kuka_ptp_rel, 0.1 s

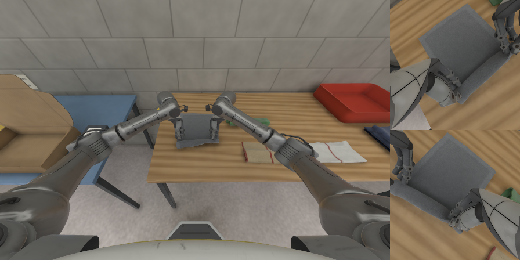R joints 47 29 -44 94 60 -98 55, 598 -101 53, -62 9 -78, 78 11 -62, 0, tips 17 41 135, 26 56 136, 7 58 134, -11 49 129. L joints 50 32 -51 96 62 -92 59, 596 85 55, -60 -9 -80, -80 11 59, 13, tips 16 -35 133, 27 -64 138, 7 -66 135, -11 -65 132. Torso joints 748. Base. Head 0 49. Camera 136 0 643, 66 0 -75, 0 -100 0

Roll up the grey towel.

R: PTP_REL {A1 -1.21, A2 0.76, A3 -0.46, A4 2.57, A5 -2.50, A6 1.47, A7 1.24}
L: PTP_REL {A1 -1.38, A2 0.90, A3 -0.54, A4 3.37, A5 -3.93, A6 1.16, A7 1.82}
L: GRIP(33.2)
L: SET_middle({middle_x 0.3, middle_y -1.3, middle_z 0.0})
